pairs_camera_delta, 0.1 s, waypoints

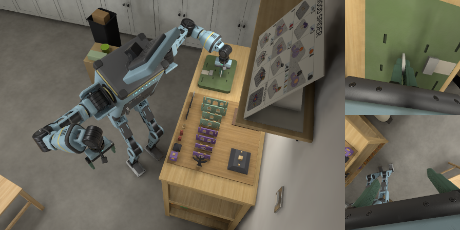R -328 206 1370, 1 56 83, -72 58 -38, 110. L 355 -308 2098, 1 56 83, -96 -23 17, 5. Base. Camera 1634, -1 -56 -83

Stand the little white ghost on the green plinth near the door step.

R: position x=+0 y=+0 z=+0 rotation rx=+0.1 ry=-0.1 rz=+0.1 | L: position x=+0 y=+1 z=+2 rotation rx=+0.0 ry=-0.5 rz=-0.2 grip=+23 | base forward=+0 left=+0 turn_left=+0.0
